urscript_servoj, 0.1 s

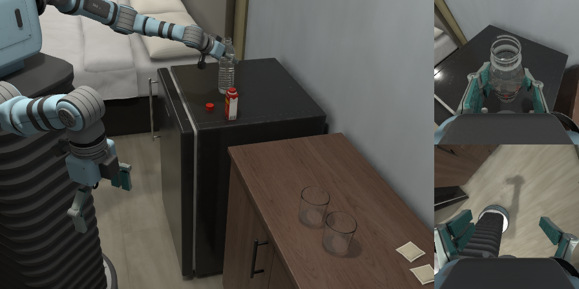R joints 67 0 47 3 -112 -4, 557 -197 1107, 2 5 -100, 10 -99 -5, 120. L joints 4 58 74 5 -66 78, 349 724 1036, 19 80 -58, 97 -23 1, 57. Torso joints 487. Camera 1050 -658 1717, -38 72 -57, 87 49 4
servoj([1.1690, -0.0051, 0.8175, 0.0515, -1.9612, -0.0699]) # right
rq_move(0) # right
servoj([0.0729, 1.0129, 1.2923, 0.0839, -1.1467, 1.3611]) # left
rq_move(134) # left
set_torso([0.487])

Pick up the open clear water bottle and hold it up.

servoj([1.1172, -0.0050, 0.8650, 0.1023, -1.9297, -0.1220]) # right
rq_move(6) # right
servoj([-0.0923, 1.1437, 1.5708, 0.1804, -1.3566, 1.5410]) # left
rq_move(141) # left
